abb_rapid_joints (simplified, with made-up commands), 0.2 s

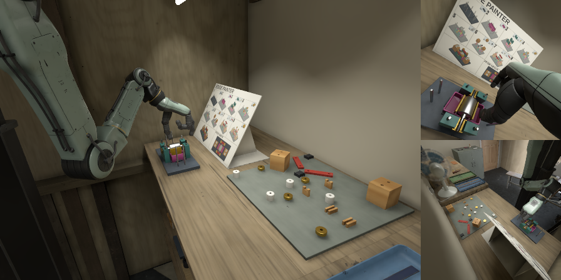R joints -71 6 117 -32 -99 48, 324 418 954, 2 2 -100, 98 20 2, 45, tips 19 12 148, 20 100 150, 8 53 90, -13 49 79. Torso joints 711. Base. Camera 383 -501 1277, 6 93 -37, 99 -9 -7
MoveAbsJ [-71.3,6.3,116.9,-32.1,-99.1,47.8], v10, fine, tool0;
g_MoveTo 44.7;
Set_thumb [19.5,12.5,148.1];
Set_index [19.9,100.0,149.6];
Set_middle [8.1,52.5,89.5];
Set_ring [-13.4,48.7,79.3];
Set_torso [710.8];
Set_base [0.0,0.0,0.0];

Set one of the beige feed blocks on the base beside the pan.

MoveAbsJ [-64.2,5.9,118.7,-30.9,-99.5,48.0], v300, fine, tool0;
g_MoveTo 45.4;
Set_thumb [19.5,11.6,148.1];
Set_index [20.0,100.6,149.6];
Set_middle [8.2,52.6,89.7];
Set_ring [-13.4,48.9,78.6];
